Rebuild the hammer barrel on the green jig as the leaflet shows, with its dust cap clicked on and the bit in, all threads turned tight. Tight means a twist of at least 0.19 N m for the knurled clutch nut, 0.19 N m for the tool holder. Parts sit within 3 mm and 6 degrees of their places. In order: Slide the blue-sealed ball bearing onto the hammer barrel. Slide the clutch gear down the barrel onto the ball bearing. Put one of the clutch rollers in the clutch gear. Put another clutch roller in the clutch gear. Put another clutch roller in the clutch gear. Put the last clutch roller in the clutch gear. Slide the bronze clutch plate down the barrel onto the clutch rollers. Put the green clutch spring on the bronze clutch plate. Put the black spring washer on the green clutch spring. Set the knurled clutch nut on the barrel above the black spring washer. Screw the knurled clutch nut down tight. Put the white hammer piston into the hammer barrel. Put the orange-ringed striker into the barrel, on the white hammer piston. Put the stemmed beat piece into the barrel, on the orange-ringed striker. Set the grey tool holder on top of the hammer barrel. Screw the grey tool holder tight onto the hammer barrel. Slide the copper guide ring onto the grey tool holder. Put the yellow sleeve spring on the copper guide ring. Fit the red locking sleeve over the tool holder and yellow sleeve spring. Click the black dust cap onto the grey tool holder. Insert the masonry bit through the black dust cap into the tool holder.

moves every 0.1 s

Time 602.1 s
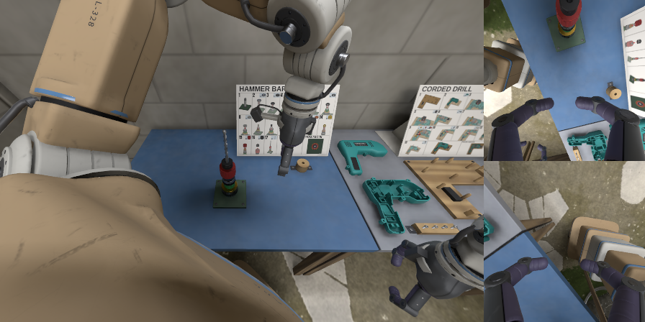C548 R586608263500600500441500419046t500468630i500531631e612514223 L528573317499600500527500596030t500524629i500477630e476489329 E543548

hold
L499499499500500499500
hold
L499499499
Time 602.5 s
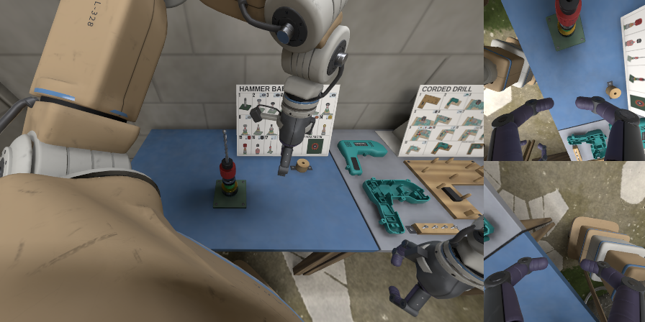C548 R586608263500600500441500419046t500468630i500531631e612514223 L528573317500600500527500596030t500524629i500477630e475489330 E543548

hold
hold
hold
hold
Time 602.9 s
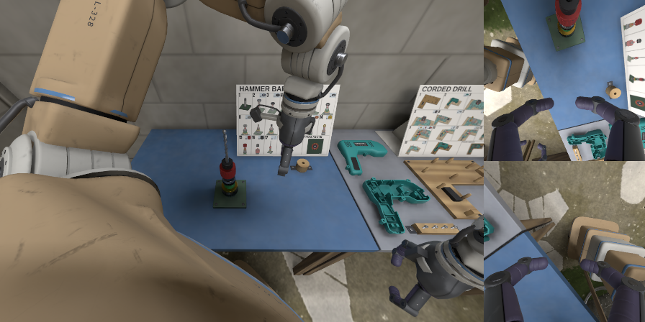C548 R586608263500600500441500419046t500468630i500531631e612514223 L528573317500600500527500596030t500524629i500477630e475489330 E543548

hold
hold
hold
hold
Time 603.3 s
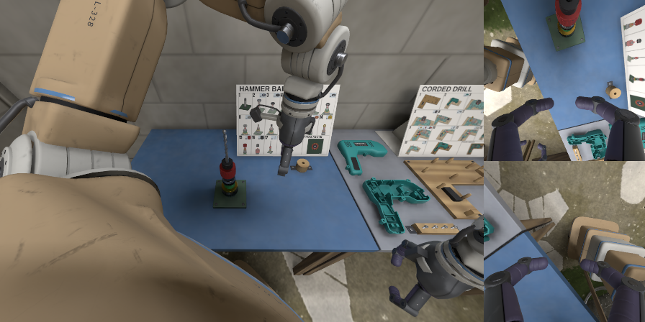C548 R586608263500600500441500419046t500468630i500531631e612514223 L528573317500600500527500596030t500524629i500477630e475489330 E543548

done
